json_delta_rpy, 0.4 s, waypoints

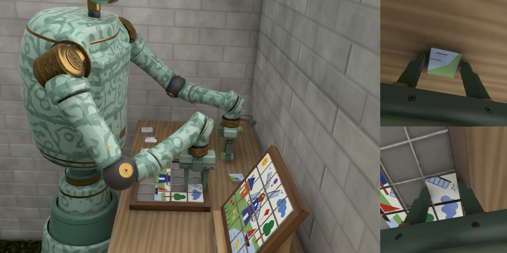R 421 -86 813, 0 0 -100, 98 19 0, 47. L 506 193 798, 0 -1 -100, 11 -99 1, 60. Base. Camera 547 -1178 1504, -13 91 -40, 99 16 5

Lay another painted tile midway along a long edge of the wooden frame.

{"right": {"position": {"x": 0.2, "y": -0.1, "z": -0.8}, "rotation": {"roll": 0.1, "pitch": -0.1, "yaw": 0.0}, "grip": 0.55}, "left": {"position": {"x": -0.7, "y": -0.3, "z": 0.6}, "grip": 0.40}, "base": {"forward": 0.1, "left": 0.1, "turn_left": 0.0}}
